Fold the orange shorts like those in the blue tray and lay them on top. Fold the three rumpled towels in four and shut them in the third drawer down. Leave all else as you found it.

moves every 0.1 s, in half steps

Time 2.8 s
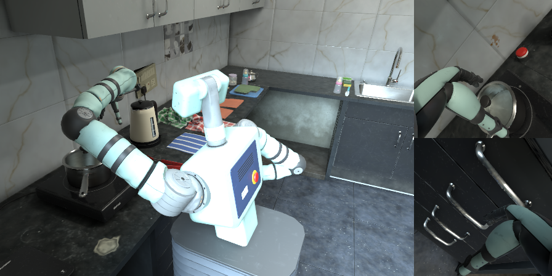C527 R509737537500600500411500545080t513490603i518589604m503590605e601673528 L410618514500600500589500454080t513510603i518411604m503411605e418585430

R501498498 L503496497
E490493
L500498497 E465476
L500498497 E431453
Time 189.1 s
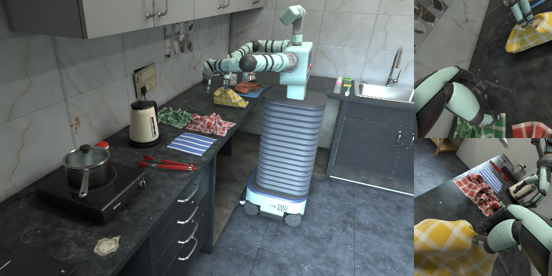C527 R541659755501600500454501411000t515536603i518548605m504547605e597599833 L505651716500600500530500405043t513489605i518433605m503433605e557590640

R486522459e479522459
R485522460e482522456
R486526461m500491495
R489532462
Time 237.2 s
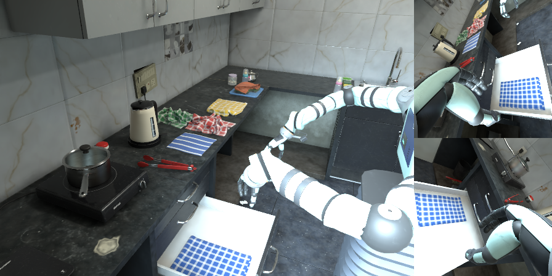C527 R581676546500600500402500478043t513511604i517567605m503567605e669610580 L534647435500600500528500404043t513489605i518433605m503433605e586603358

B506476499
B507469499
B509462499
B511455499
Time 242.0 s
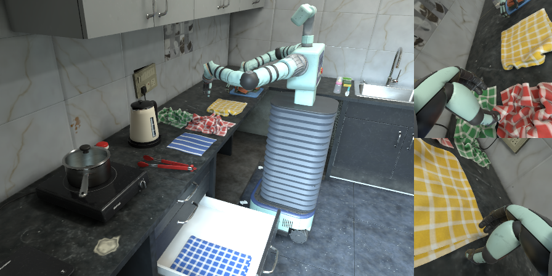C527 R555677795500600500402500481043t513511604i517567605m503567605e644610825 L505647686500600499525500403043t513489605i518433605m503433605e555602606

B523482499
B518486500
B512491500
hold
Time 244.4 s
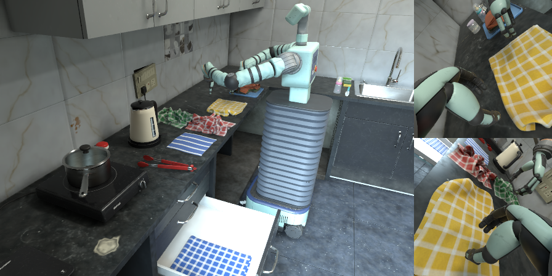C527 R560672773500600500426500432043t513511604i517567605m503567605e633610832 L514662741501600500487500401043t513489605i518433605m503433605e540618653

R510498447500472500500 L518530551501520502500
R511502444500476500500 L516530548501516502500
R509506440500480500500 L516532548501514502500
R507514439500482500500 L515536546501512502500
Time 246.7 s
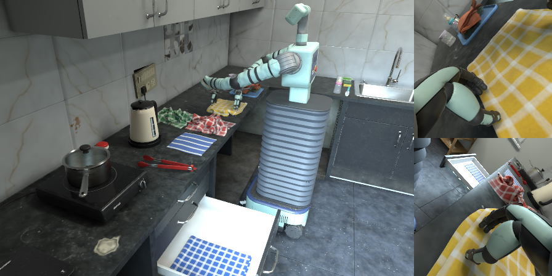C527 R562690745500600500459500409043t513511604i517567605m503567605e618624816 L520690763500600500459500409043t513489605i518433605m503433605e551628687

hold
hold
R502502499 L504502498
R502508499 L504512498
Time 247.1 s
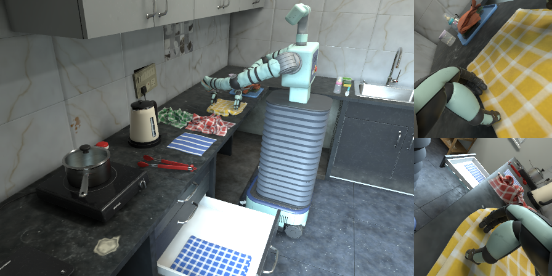C527 R562691745500600500459500409043t513511604i517567605m503567605e618625816 L520690763500600500459500409043t513489605i518433605m503433605e551628687

R502512499 L502518499
R502514499 L504518500
R502512499 L504514500
Lm500497501
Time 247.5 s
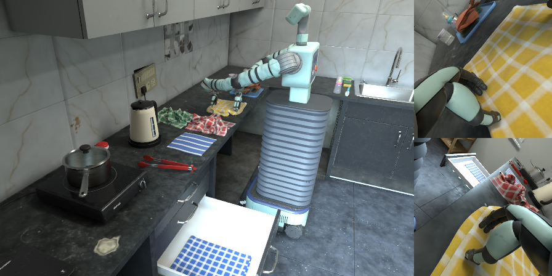C527 R562693745500600500459500409044t512511604i517567605m503567605e618626815 L520693764500600501459500409043t512489604i518433605m504435604e553628691

Rm500501500 L503508496
R500502500 L501506497m500496501
R500504500i501501500
L503504496t501499500i500499500
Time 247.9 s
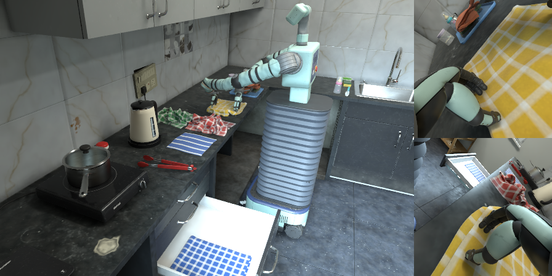C527 R562693744500600500459500409044t512510604i517567605m503567605e618627815 L520693764500600500459500409043t512490604i518433605m504434604e553628691

Rt501501500 Lm499496502
Li500499500m499496502
Rm500502501 Lm499495502
R503502501t501502501
Li501499501
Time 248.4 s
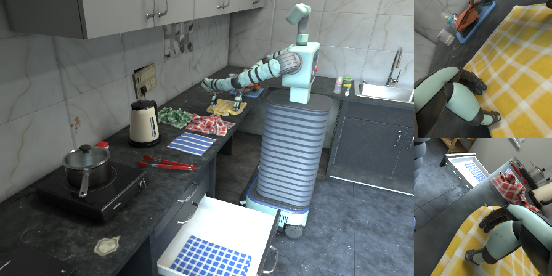C527 R562693745500600500459500409044t513511604i518567605m504567605e618626815 L520693763500600501459500409043t512489604i517432605m503433605e553628690

L504502498m500495502
R502504499t500503500i500498500m500499500 Lt501497500i500502500m500499501
Rt501509499i500494500m500497500 Lt500493500i500505500m500502500
Rt501515497i499491499m500495499 L503504496t501488499i500508499m500504500
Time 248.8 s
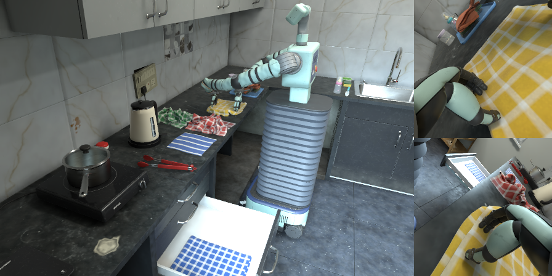C527 R562693745500600500459500409041t513512605i518566605m504567605e618626815 L520693764500600501460501409040t513487604i518434606m503434605e553628690

Rt501515497i500491499m500495499 Lt500490499
Rt501511498i500492499m500495499 L501504497t500492499i500506499m500504500
Rt500504500i500495500 Lt500497500m500504500
Rt500500501i500498500m500498500 Lm500503500
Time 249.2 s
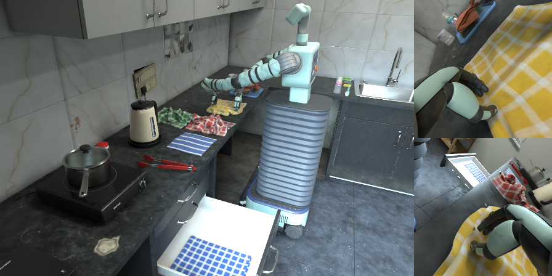C527 R562693744500600500459500409020t514526603i518558604m504561604e618627815 L520693764500600501459501409027t513478604i518440605m503438605e553628690

Rt499495502i500501501m500501501 Lt500502500i500500501m500501500
R501504502t499491501i500504500m500502501 L503504496t499505501i500497501m500499501
Rt499491501i500505501m500503501 Lt499506501
Rt500490501i500505501 Lt499506501i500496500m500498501
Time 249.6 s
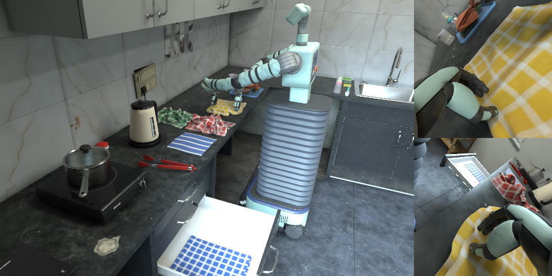C527 R562693744500600500459500409026t513521604i518560605m504561605e618627815 L520693764500600501459500409029t513481604i518440605m503438605e553628690

Rt500491501i500505501 Li500496500
Rt500492501m500502501 L503506496t500505500
Rt500493501i500505501m500502501 Lt500505500i500497500m500498501
Rt500495501i500503501m499501501 Lt500503500i500499500m500500501
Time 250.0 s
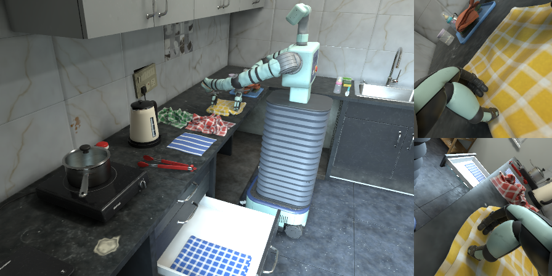C527 R562693745500600500459500409032t513517604i517561605m504562605e618627815 L520693764500600500459500409033t513484604i518437605m503438605e553628690

R500504500m499500501 Lt500501500m500499501
Lt501494499i500503500m500501500
L502504495t501489498i500506499m500502499
R501504502i501504500 Lt501486497i500508498m500504499
Rt500497500m500501500 L501504497t501490498i500506499
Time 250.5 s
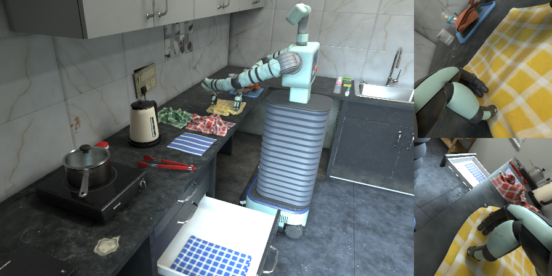C527 R562693744500600500459500409032t513516605i517561605m503561605e618626815 L520693763500600500459500409023t513476603i517441604m503440604e553628690

Rt500502500i500499500m500499500 Lt501490498i500507499m500504500
Rt500508498i500493499m500497499 L503504496t500495499i500504500
R502502499t501515497i499489498m500494499 Lt500499500
Rt501517495i500488497m500494498 Lt499502502i500500501m500501501
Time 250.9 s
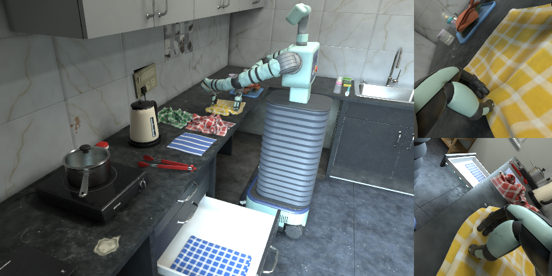C527 R562693745500600500459500409022t513522603i518557605m503558605e618626815 L520693764500600501459501409012t514469602i517446604m503443604e553628690

R502504499t502517495i500489497m500494498 L502506495t499503502
Rt501508498i500494499m500496499 Lt499505502i500498501m500499501
Rt500500501i500498500m500499501 L502506495t499508501i500497501
R500502500t499496502i500501501 Lt499509501i500496501m500498501
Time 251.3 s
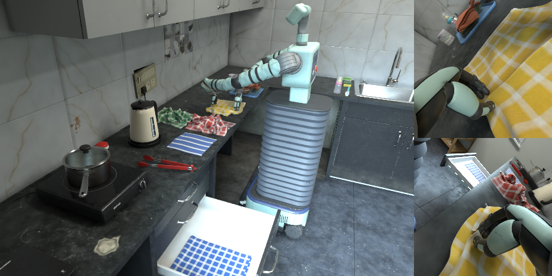C527 R562694744500600500459500409005t514534601i518549603m503553603e618627815 L520693764500600501459501409015t513472603i517445604m503443604e553628691

R500504500t499495502 Lt499509501
Rt500495502i500502501m500500501 L500504496t499508501i501495501
Ri500503502 Lt500504501i501497501m500500501
Rt500494502i500505502m500502502 L503506496t500499500i500500501
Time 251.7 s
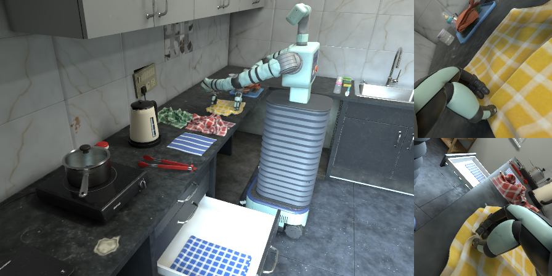C527 R562694744500600500459500409007t513531602i518549603m503552604e618627815 L520693764500600501459500409022t513478604i518444605m503443605e553628691

Rt500492502i500507502m500504502 L503506496t501493499i500503499m500501500
Rt500492502i500508502 Lt501488497i500506498m500502499
Rt500491502i500508502m500505501 Lt501490498
Rt499491502i500509502 Lt500495499i500503500m500501500
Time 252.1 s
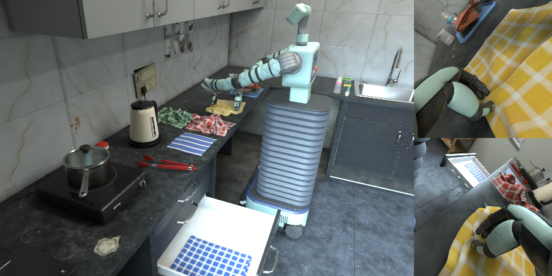C527 R562693744500600500459500409012t513528603i517551604m503554604e618627815 L520694764500600501459500409010t514470602i518448604m503445603e553628691

Rt499492502i501507502m500503502 Lt500493498i500505499m500503500
R503504501i501507502 Lt500493498i499506499
Rt500498501i500503501m500501501 L500506496t501487495i499509497m500505499
R500504500t500507498i500497499m500498499 Lt501490497m500504500
